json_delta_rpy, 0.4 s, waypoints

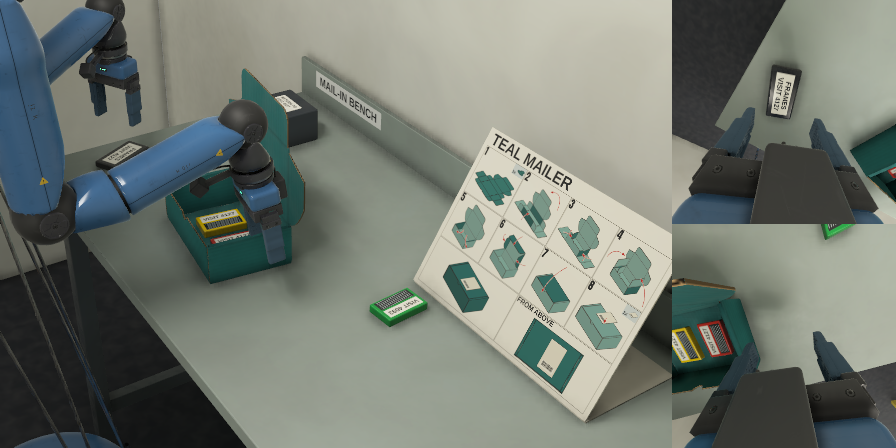R 435 -197 122, 14 -1 -99, -5 -100 0, 80. L 352 378 112, 0 0 -100, 55 -84 0, 80. Base. Camera -95 -1494 1055, 38 75 -54, 89 -45 1

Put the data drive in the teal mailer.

{"right": {"position": {"x": 0.1, "y": -0.2, "z": -0.1}}, "left": {"position": {"x": -1.3, "y": 7.7, "z": -0.3}, "rotation": {"roll": 0.4, "pitch": 0.1, "yaw": 0.5}}, "base": {"forward": -0.2, "left": 0.0, "turn_left": 0.0}}
